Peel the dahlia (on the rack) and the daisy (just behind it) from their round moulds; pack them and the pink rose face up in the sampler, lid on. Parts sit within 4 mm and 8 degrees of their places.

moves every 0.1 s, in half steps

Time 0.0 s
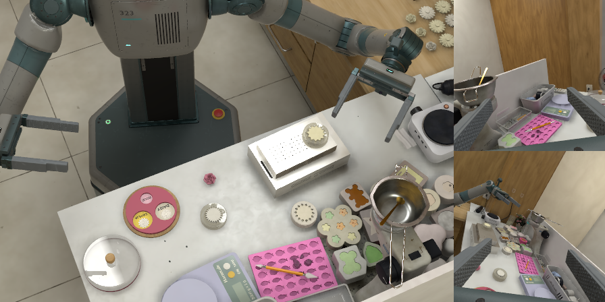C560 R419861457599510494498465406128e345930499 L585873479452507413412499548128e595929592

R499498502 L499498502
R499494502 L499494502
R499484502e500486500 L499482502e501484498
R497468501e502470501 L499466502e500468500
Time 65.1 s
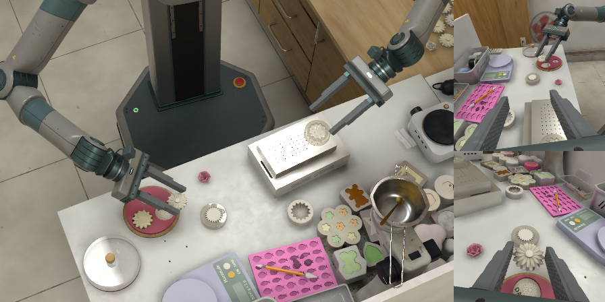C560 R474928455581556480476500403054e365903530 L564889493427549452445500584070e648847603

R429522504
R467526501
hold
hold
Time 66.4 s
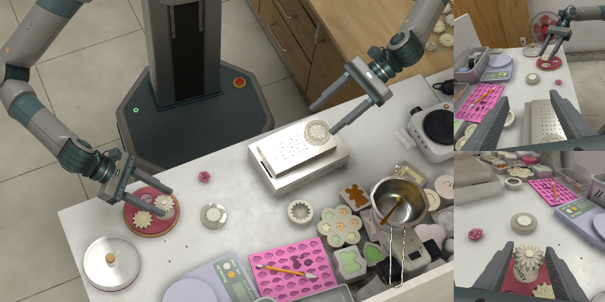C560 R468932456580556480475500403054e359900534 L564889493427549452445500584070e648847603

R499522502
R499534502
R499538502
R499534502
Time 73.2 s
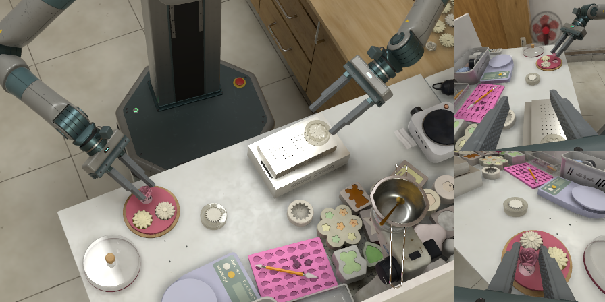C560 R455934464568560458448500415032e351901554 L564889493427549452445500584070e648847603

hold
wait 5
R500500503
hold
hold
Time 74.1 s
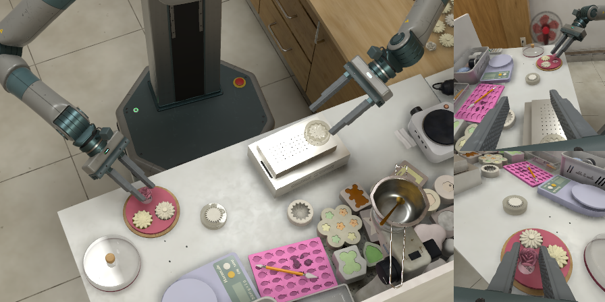C560 R455935464568560458448500415032e351901555 L564889493427549452445500584070e648847603

hold
R499506502
R499516502
R499524502
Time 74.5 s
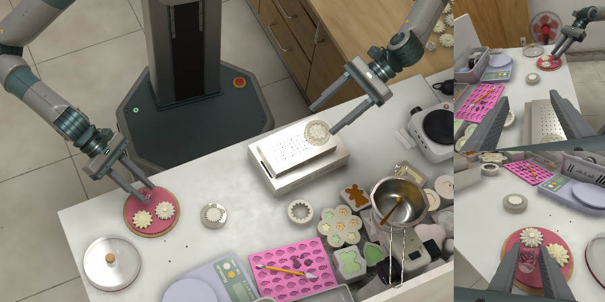C560 R455937464568560458448500415032e352901555 L564889493427549452445500584070e648847603

R500524503
R500522503
R499520502
R497516500
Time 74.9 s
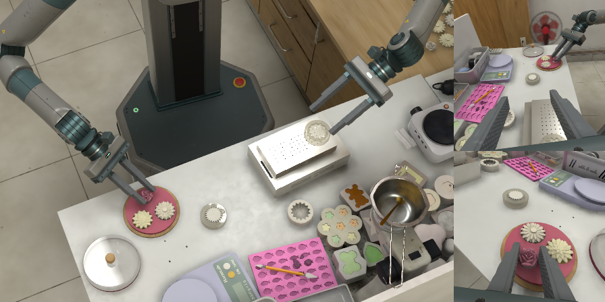C560 R455941464568560458448500415032e353903556 L564889493427549452445500584070e648847603

R499512502
hold
hold
hold
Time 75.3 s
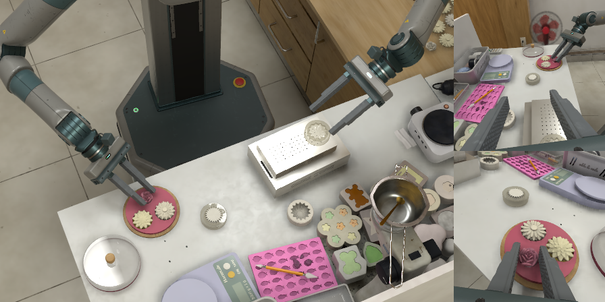C560 R455942464568560458448500415032e353903556 L564889493427549452445500584070e648847603

R500498500500500500510
hold
R500496500
R499484502
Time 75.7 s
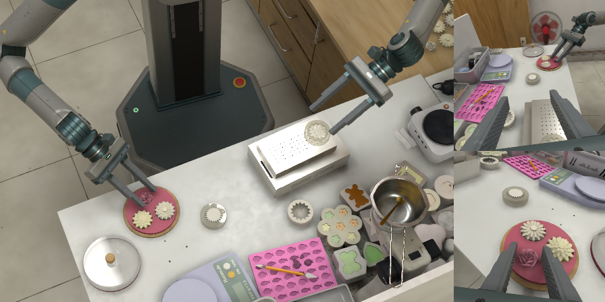C560 R455942464568560458448500415042e353903556 L564889493427549452445500584070e648847603

R499468502
R499446502e485480482
R497430498
R487424481500504500500
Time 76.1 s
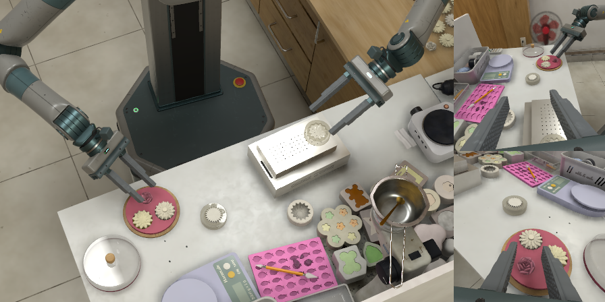C560 R455933464568560458447500415042e351900554 L564889493427549452445500584070e648847603

R473430462500508500500
R455450429498512499500
R439474406498516499500
R427490388497520498500
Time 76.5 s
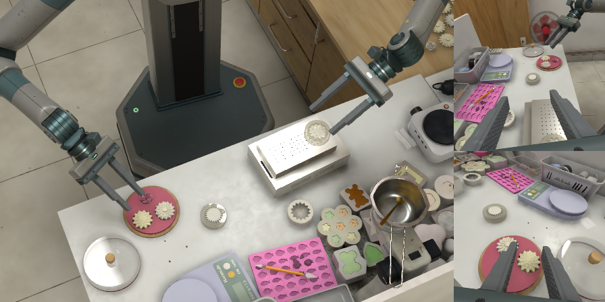C560 R447925451565560453441500419042e349896548 L564889493427549452445500584070e648847603

R423496383497522498500
R423498383497522498500
R427498385497522498500
R435498401498520499500
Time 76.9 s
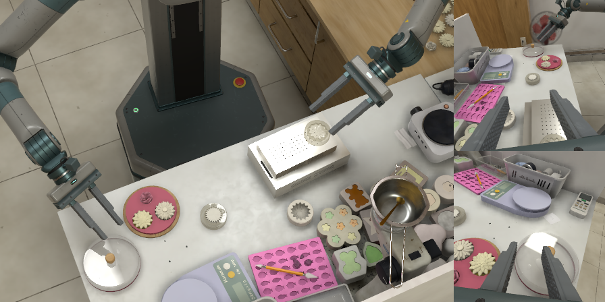C560 R434925430559558444431500427042e351895542 L564889493427549452445500584070e648847603

R448498422498516499500
R467498453
R483498479498506499500
hold
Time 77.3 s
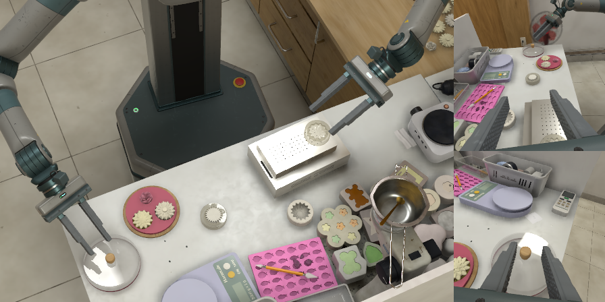C560 R429925422557557441428501431042e353895538 L564889493427549452445500584070e648847603

hold
hold
R510506497499500502510
R519516491
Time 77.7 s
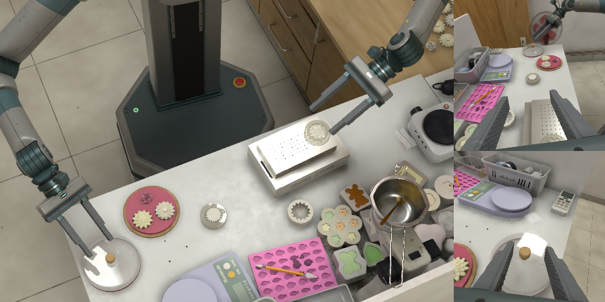C560 R430926421556557440427500431052e353896538 L564889493427549452445500584070e648847603

R528530485
R528536481
R525538486
R515532489
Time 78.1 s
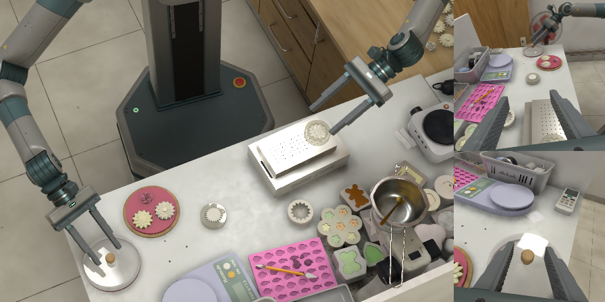C560 R434932419556557440427500431052e358900535 L564889493427549452445500584070e648847603

R509528494
R504520498
R503510500
hold
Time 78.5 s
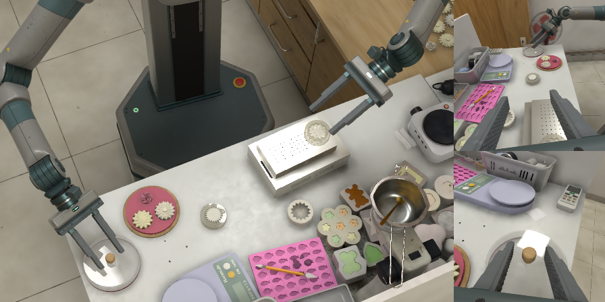C560 R435936418556557440427500431052e360902535 L564889493427549452445500584070e648847603

hold
hold
R499498502500500500465
hold
hold
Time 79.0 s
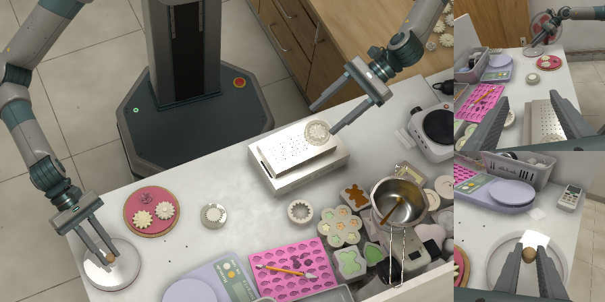C560 R435936418556557440427500431023e361902535 L564889493427549452445500584070e648847603

hold
R499496502
R499484502
R500468503
R503444507
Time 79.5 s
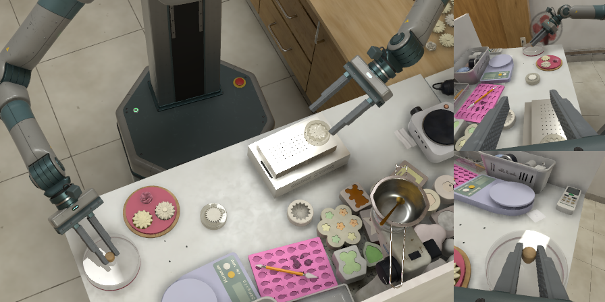C560 R435934418556557440427500431023e360901534 L564889493427549452445500584070e648847603

R508432516
R526438543
R544458573
R559478597
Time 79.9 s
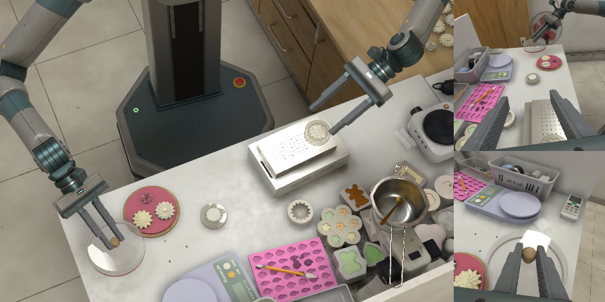C560 R440924426556558440427499432023e358899536 L564889493427549452445500584070e648847603

R566488608
R570494613
R568496612
R565502606
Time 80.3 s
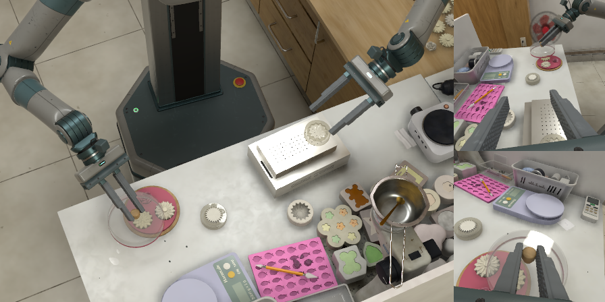C560 R452923445556557440427499432023e360906546 L564889493427549452445500584070e648847603

R558508595
R540518565
R522526535
R507522515
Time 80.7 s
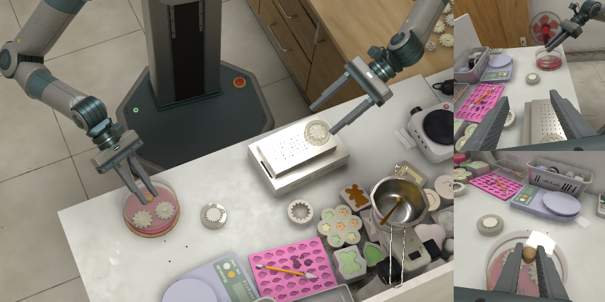C560 R458927455556558440427500431023e364912554 L564889493427549452445500584070e648847603

hold
hold
hold
R499506502
R497516500
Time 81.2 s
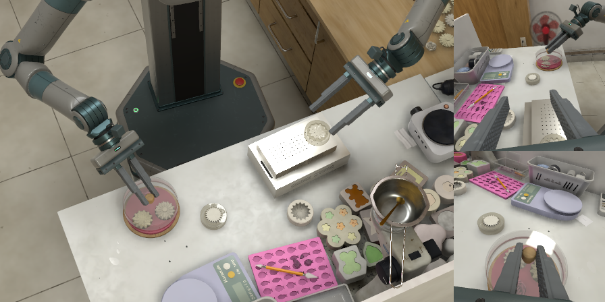C560 R458928455556558440427500431023e364913555 L564889493427549452445500584070e648847603

R499524502
R499526502
R499524502
R499522502
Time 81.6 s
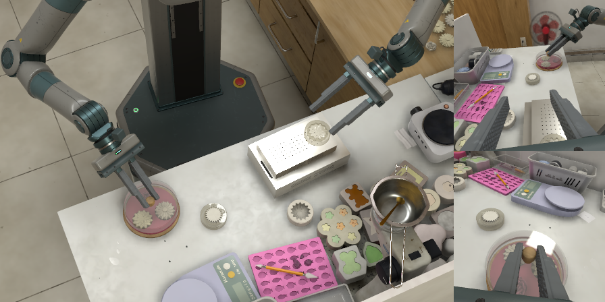C560 R458932455556557440427500431023e365914557 L564889493427549452445500584070e648847603

R497516500
R499512502
hold
hold
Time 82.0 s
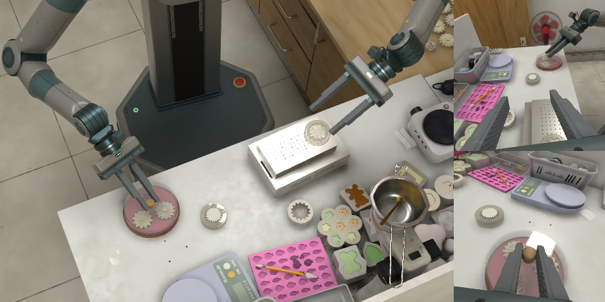C560 R458935455556557440427500431023e365914558 L564889493427549452445500584070e648847603

hold
R499498502500500500500
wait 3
R499498502500500500537
hold
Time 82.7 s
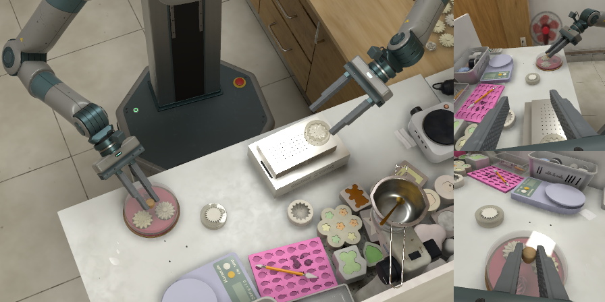C560 R458935455556557440427500431033e365914558 L564889493427549452445500584070e648847603

hold
hold
R499494502
R498484503502500501500
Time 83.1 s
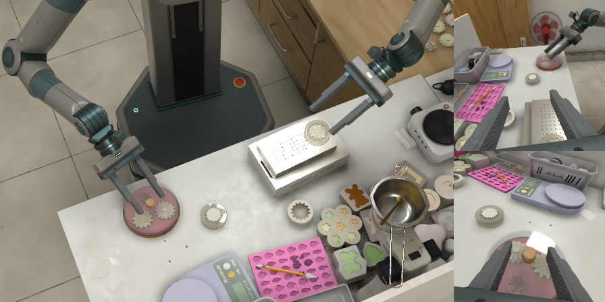C560 R458934455556557440427500431060e365914558 L564889493427549452445500584070e648847603

R495470507
R491452509
R484438508500498500500
R473430508500494500500
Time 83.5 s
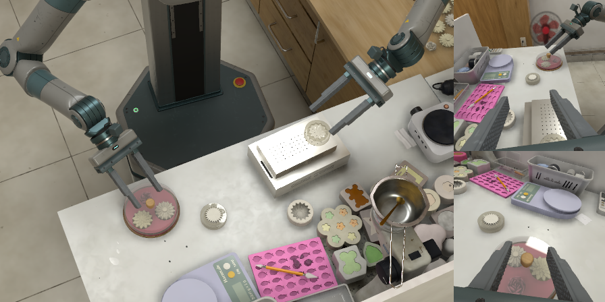C560 R457926456556558441428500431060e363912556 L564889493427549452445500584070e648847603

R454434507500486500500
R432444503500478500500
R421454501500472500500
R427464500501474498500
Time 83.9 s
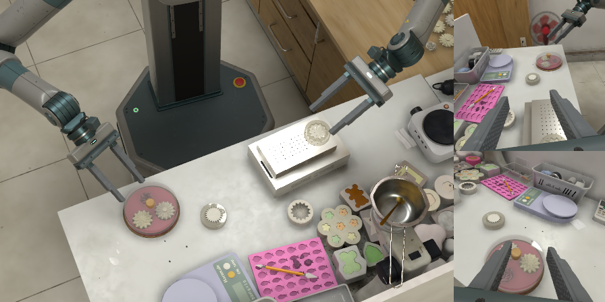C560 R445917457563558449437500422060e348896553 L564889493427549452445500584070e648847603

R444472500500480497500e430396492
R468484500498488499500e460438494
R486492500e483472496
hold
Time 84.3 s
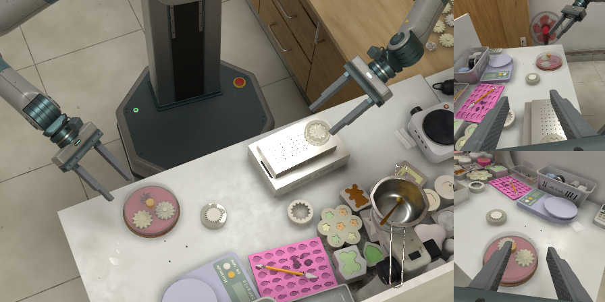C560 R440914456567558453443500418060e339883552 L564889493427549452445500584070e648847603

R499498502
hold
hold
hold
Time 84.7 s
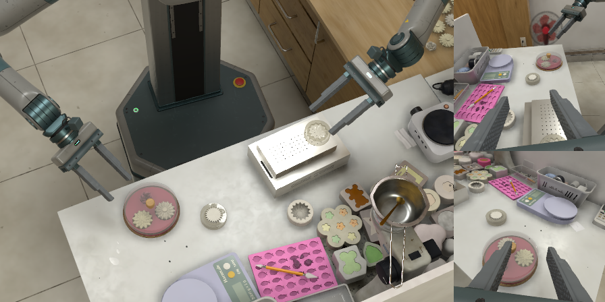C560 R440914456567558453443500418060e339883552 L564889493427549452445500584070e648847603

hold
hold
hold
hold
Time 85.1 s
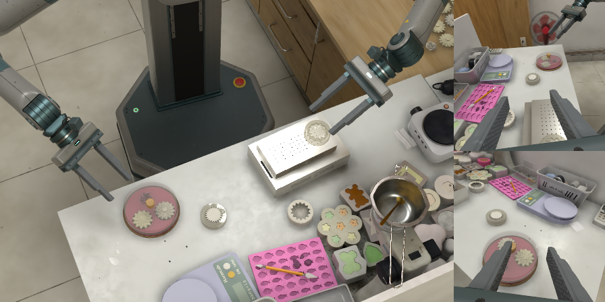C560 R440914456567558453443500418060e339883552 L564889493427549452445500584070e648847603

done
